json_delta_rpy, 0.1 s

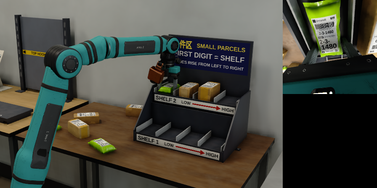R 804 -146 206, 0 0 -100, 23 -97 0, 67. Camera -677 -1233 734, 73 62 -29, 65 -76 0

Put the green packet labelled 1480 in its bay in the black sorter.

{"arm": {"grip": 0.74}}
